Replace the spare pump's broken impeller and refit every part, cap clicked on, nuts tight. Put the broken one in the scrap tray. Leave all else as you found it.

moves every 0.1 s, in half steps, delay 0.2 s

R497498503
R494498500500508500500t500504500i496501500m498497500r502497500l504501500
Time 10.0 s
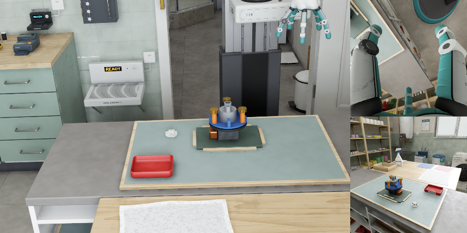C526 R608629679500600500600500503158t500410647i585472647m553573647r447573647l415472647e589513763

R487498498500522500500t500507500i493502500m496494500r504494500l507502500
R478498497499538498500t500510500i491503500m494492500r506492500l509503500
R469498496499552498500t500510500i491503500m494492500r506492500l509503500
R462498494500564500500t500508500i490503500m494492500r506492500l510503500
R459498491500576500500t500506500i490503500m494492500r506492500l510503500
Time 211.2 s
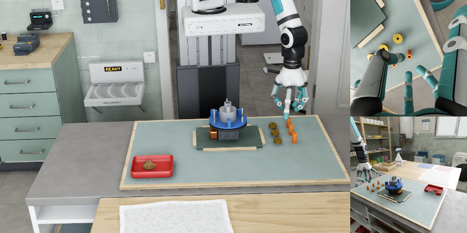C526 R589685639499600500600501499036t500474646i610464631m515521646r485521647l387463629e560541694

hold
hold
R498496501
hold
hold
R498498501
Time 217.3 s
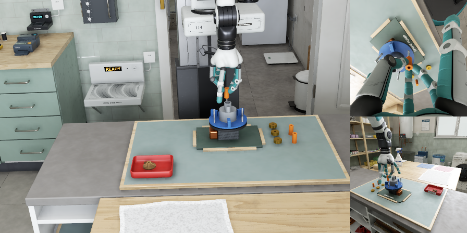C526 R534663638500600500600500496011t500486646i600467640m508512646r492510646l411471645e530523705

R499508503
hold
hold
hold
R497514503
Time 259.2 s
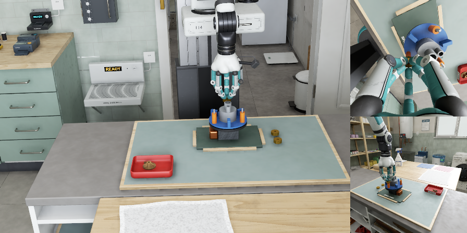C526 R534667638500600500405500468014t500485647i514495647m509513647r491512647l485495647e530525702

R499498503500392500500
R499498503500392500500
R497498503500392500500
R496498501500392500500
R498498501500392500500
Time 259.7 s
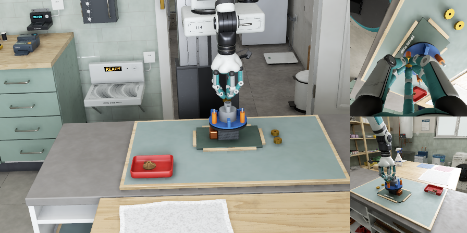C526 R534667638500600500475500403014t500485647i514495647m509513647r491512647l485495647e530525702

R499500503500392500500
R499500503500392500500
R499498503500392500500
R498498501500392500500
R499498503500392500500
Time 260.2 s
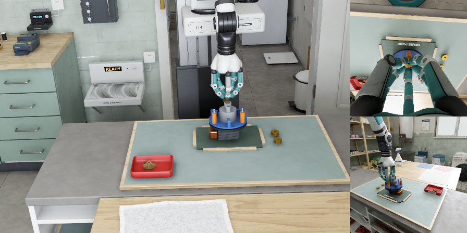C526 R534668638500600500568500426014t500485647i514495647m509513647r491512647l485495647e530525702

R499498503500392500500
R499498503500392500500
R498498501500392500500
R498500501500392500500
R497500503500392500500
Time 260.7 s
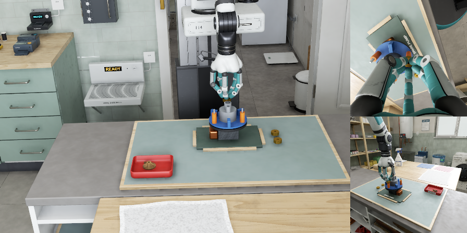C526 R534667638500600500599500516014t500485647i514495647m509513647r491512647l485495647e530525702

R497498503499392498500
R499498503499392498500
R499498503500404500500
R499498503500444500500
hold
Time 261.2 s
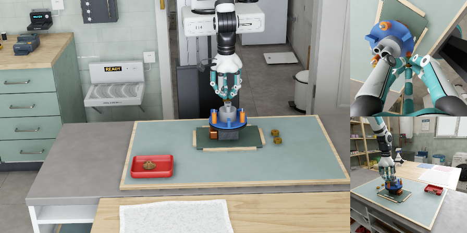C526 R534668638500600500540500592014t500485647i514495647m509513647r491512647l485495647e530525702

hold
R496508501
R496516501498508501500
R496514501498544501500
R499510503500584500500
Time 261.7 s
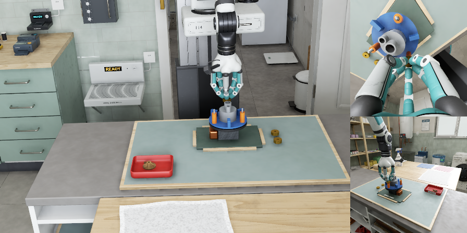C526 R534668638500600500516500599014t500485647i514495647m509513647r491512647l485495647e530525702

R499510503502604499500r500498499l502499499
R499510503499608498500i502499501
R499510503499610498500m499499500
R499510503500610500500i502499502r501497500
R498510501500610500500r501497499
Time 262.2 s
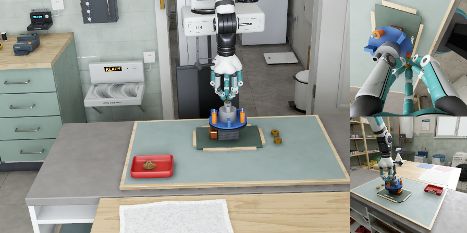C526 R534669638500600500576500565015t500485647i513496645m509513647r491514647l485496647e530526701

R498510501500610500500l503499499
R498510501500610500500m499500499
R498510501500610500500i502500503r500497499
R496510501499610498500i503500503
R496510501499610498500
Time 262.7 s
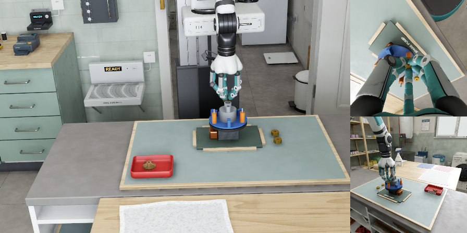C526 R534669639500600500596500472015t500485647i514495646m509512647r491513647l485495647e530526701

R496510501498610501500
R496510501499610503500r501496499l504500499
R496510501500610500500i504500503l504501499
R496510501500610500500r501496498
R496510501500610500500
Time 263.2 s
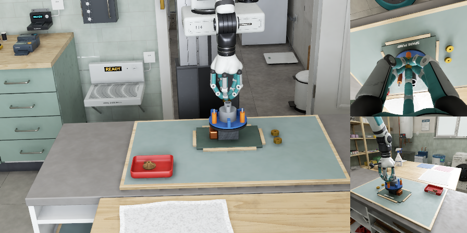C526 R534668639500600500529500404015t500485647i513495646m509512646r491513647l485495647e530526701

R497510503500610500500r501497498
R497510503501610502500i505501503l504502498
R497510503501610502500r502497498
R497510503501610502500
R497510503500610500500l504502497
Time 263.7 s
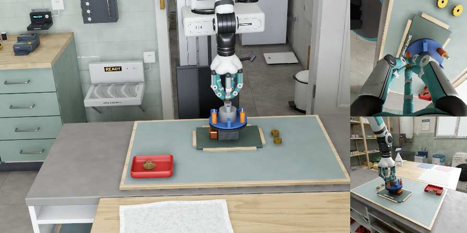C526 R534668638501600500435500424014t500485647i513495646m509512646r490512647l485494647e530526701

R497510503500610500500i506501503
R497510503500610500500m500500501
R497510503503610501500
R497510503502610499500i507501503r503497497
R497510503502610499500l505503497
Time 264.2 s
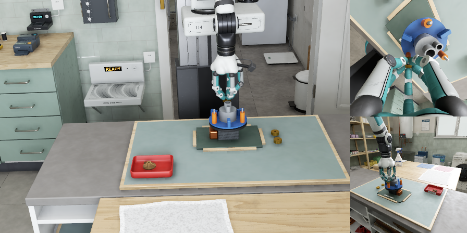C526 R534669638500600499400500503014t500485647i513495646m509512646r490512647l485495647e530526701

R497510503502610499500
R497510503502610499500i508501504r504496498
R498504505502582499500m500499499r504495497l506502497
R498496505502540499500
R497492503500484500500r504495497
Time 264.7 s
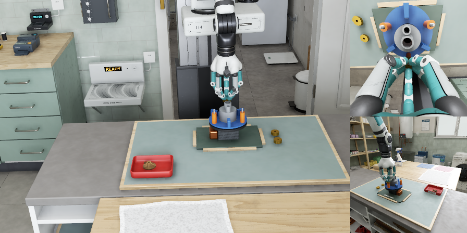C526 R534669638500600499457501590015t500485647i513496646m509513647r490513647l485496647e530526701

R497494503500432500500r501499500l501500500
R499496503500402500500i497499498r498501501l497499501
R499498503500394500500i495499497r498502502l497499502
R499498503500392500500i495499497r498502501l497499501
R499498503500392500500r499501501
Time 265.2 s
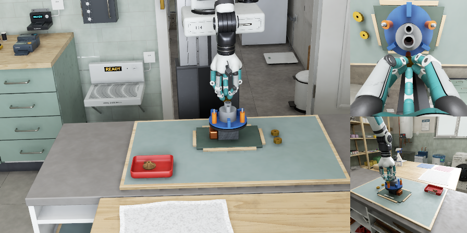C526 R534668638500600500436500577012t500485647i519496649m509512646r493510645l489496645e530525702

R498498501500392500500
R496500501500392500500i499500500
R497500503500392500500
R499500503500392500500
R499498503500392500500
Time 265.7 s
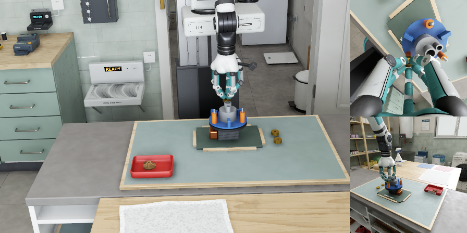C526 R534668638500600500401500488014t500485647i515495646m509512646r491512647l486495646e530525702

R498498501500392500500
R498498501500392500500
R499498503500392500500
R499498503500392500500
R499498503500392500500
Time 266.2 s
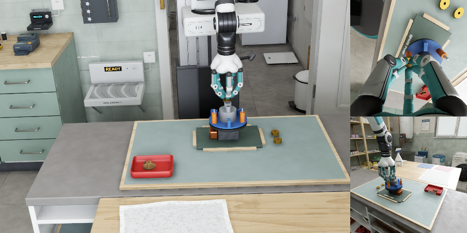C526 R534668638500600500456500410014t500485647i514495647m509512646r491512647l486495646e530525702

R498500501500392500500
R496500501500392500500
R497498503500392500500
R499498503500392500500
R499498503500392500500
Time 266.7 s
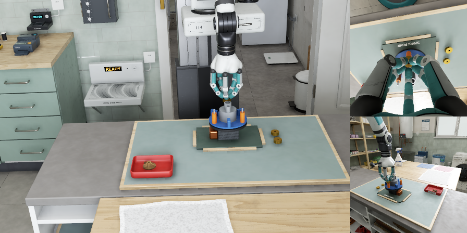C526 R534668638500600500551500414014t500485647i514495647m509512646r491512647l486495646e530525702

R498498501500392500500
R499498503500392500500
R499500503500392500500
R499500503500392500500
R498498501500392500500
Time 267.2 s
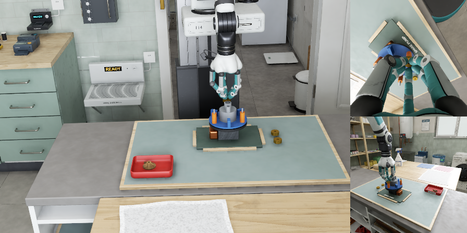C526 R534668638500600500600500496014t500485647i514495647m509512646r491512647l486495646e530525702

R497498503500392500500
R497498503500392500500
R499498503500392500500
R498498501499406498500
R498498501499446498500
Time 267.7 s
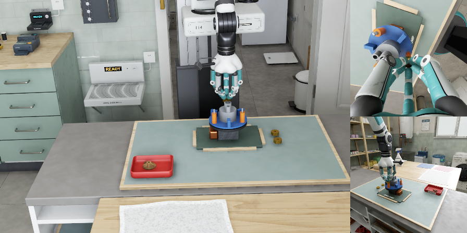C526 R534668639500600500558500582014t500485647i514495647m509512646r491512647l486495646e530525702

R499498503498482501500
R499498503
R499500503500500500500
hold
hold
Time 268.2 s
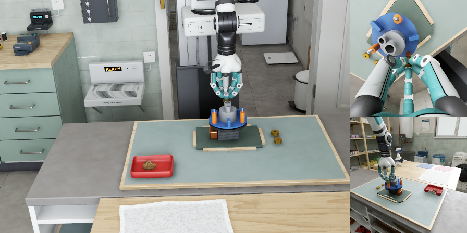C526 R534668638500600500517500599014t500485647i514495647m509512646r491512647l486495646e530525702

R497506503
R497514503500508500500
R499512503500544500500
R498510501500584500500m500501501l500500501
R496510501500604500500m499501501r499501501
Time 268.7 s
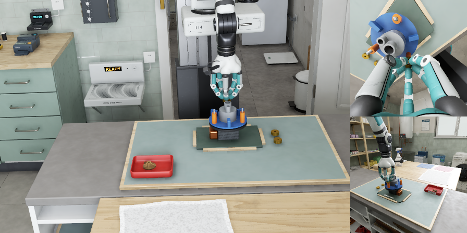C526 R534669639500600500519500598013t500485647i514495647m509511646r492512646l486495646e530526701

R496510501500610500500
R496510501500610500500m499501501r498501501
R497512503500610500500m499502501
R497512503500610500500
R497510503500610500500m498502501
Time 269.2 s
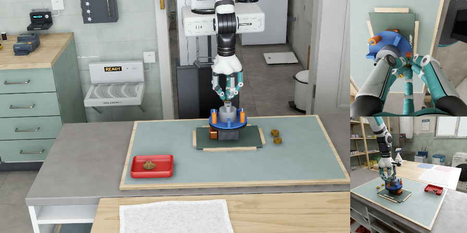C526 R534669638500600500588500548013t500485647i515495647m510511646r492512646l486496646e530526701

R496510501501610502500r497501501
R496510501503610501500l499499501
R496510501502608499500
R497510503500608500500
R497510503500610500500
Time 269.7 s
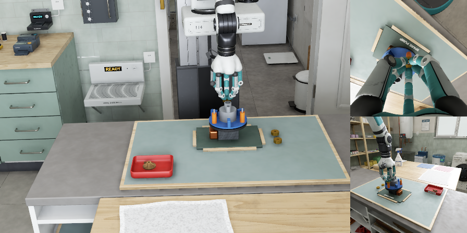C526 R534669638500600500588500452014t500485647i515495647m509511646r492512646l486496646e530526701

R497510503500610500500m497503501r498501502
R497510503502610499500
R497510503502610499500r498502502l498499502
R497510503502610499500
R497510503500610500500
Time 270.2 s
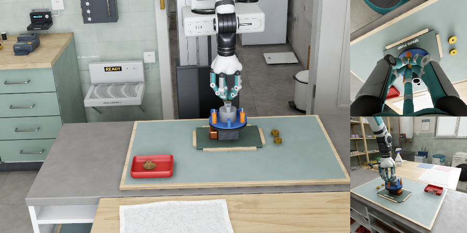C526 R534669638500600499508499400013t500485647i515495647m508511646r491511646l486495646e530526701

R497510503500610500500m499503501
R499510503500610500500r498503502
R499510503501608497500i498501499m500503501
R499510503499608498500l497500502
R497510503500610500500i499501500m501503502r498503502
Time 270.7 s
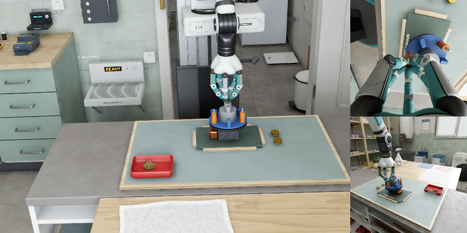C526 R534669638499600500421499439013t500485647i515495647m507512646r491511647l487495646e530526701

R499510503500610500500
R499510503499610498500m502503501r498504501
R497510503499610498500l497499501
R497510503500610500500m503503501l497498501
R497510503500610500500
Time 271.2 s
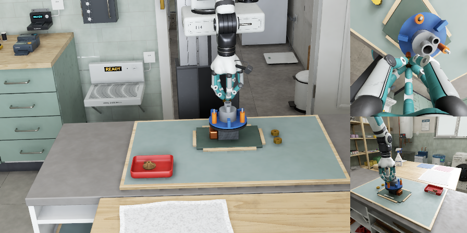C526 R534669638500600500405500533014t500485647i514495647m507513647r491512647l486496647e530526701

R499510503500608500500m503502502l497497502
R499504503500582500500i499500499r497502502
R499496503500540500500m503502502
R497492503m503503502r499500501l497496502
Rm502501501r502498499l499498501
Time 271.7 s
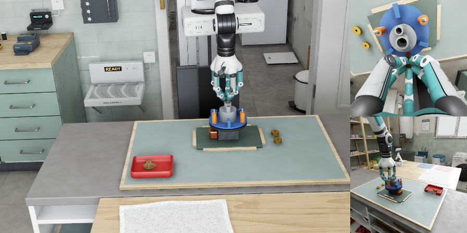C526 R534669638501600500469500595015t500485647i515495647m508512646r491514647l486497646e530526701

Rm499499499l502501499
Rm499498499
R498498501i501500500
R500488500500492500500t500496500i504499501m501502500r498502500l498500500
R503470501500482500500t500493500i507498501m504505500r496505500l494498500
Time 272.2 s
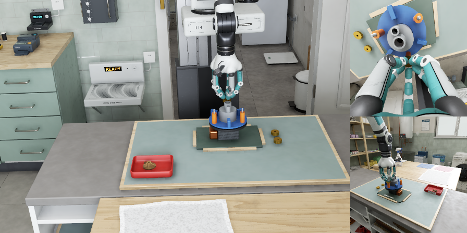C526 R534668639501600500473500596015t500485647i514495646m510513647r491513647l485495647e530525702

R516456497498460501500t500490500i510497500m506508500r494508500l491497500
R537452491500436500500l492498500
R562460483500418500500
R581472476500406500500
R590486473500400500500
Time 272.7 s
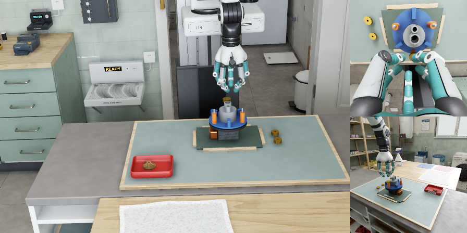C526 R538660637500600500447500585032t500475647i523493646m514519647r486519647l478493647e532522706

R593500474500398500500
R585520476500398500500
R576542480499398498500
R562562483499400498500
R548578485499400498500
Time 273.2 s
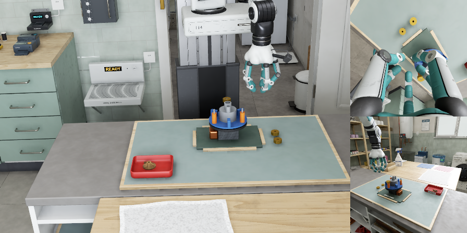C526 R563660630499600500400499501036t500474647i525492647m515521647r485521647l475492647e542526702

R533588491499398498500
R520592495499398498500
R512586498499406498500
R506576500500418500500
R503558501500436500500
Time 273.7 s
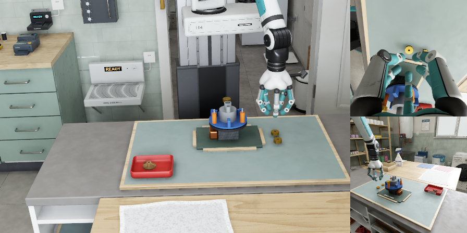C526 R574682626500600500439500420036t500474647i525492647m515521647r485521647l475492647e550540690

R499540503499454498500
R497522503497474499500
R497508503
R499500503500498500500
hold
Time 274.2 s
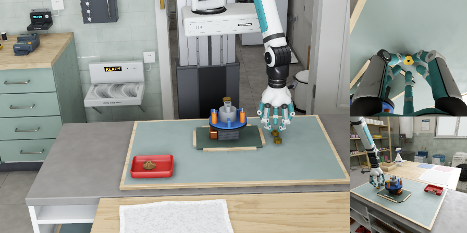C526 R575694626500600500480500402036t500474647i525492647m515521647r485521647l475492647e553549684

hold
R498508501
R498522501
R499528503
R499522503
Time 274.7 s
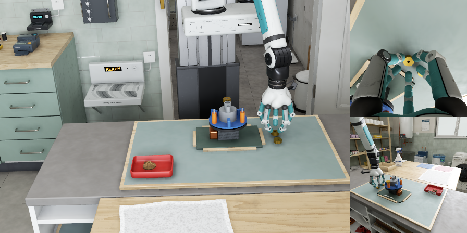C526 R575696626500600500480500402036t500474647i525492647m515521647r485521647l475492647e554550683

R497512503
hold
hold
R498498501
Rt500501500m499499500r501499500l501500500
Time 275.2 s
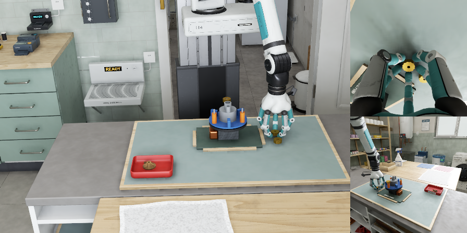C526 R575700626500600500480500402036t500474647i525492647m515521647r485521647l475492647e554554681

Rt500505500i496501500m497496500r503497500l505501500
R499498503t500506500i495501500r503496500l506502500
Rt500506500i495501500m496495500r503495500l506502500
Rt500501500i495502500m496495500r503495500l506502500
Ri495502500m498497500r503495500
Ri495502500m499499499r501499499l501500499
Rt500506498i496501498m496495497r504495497l507502497
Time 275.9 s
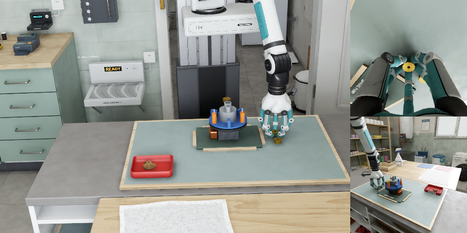C526 R575700626500600500480500402025t500479647i520493647m512517648r488517647l481494648e554554681

Rt500509496i491503494m493491494r507491494l511504493
Rt500509496i489504493m492489493r508489493l514505493
Rt500507497i492503495m493491494r507491494l511504494
R499490503500496500500m493491495l511503495
R499480503500490500500r506492495
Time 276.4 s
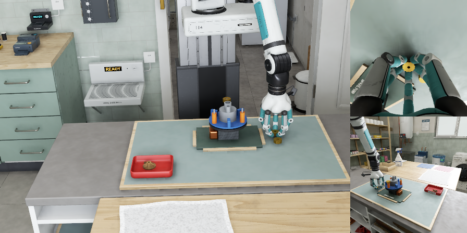C526 R575700626500600500480500402023t500481647i518494647m512516647r488516647l482494647e554554681

R498470501499474498500
R496464501499456498500
R496458501500436500500
R496448501500418500500t500508496i491503496m492491494r507491495l512504494
R494442500500406500500t500509496i490504495m491490493r508490494l513504493
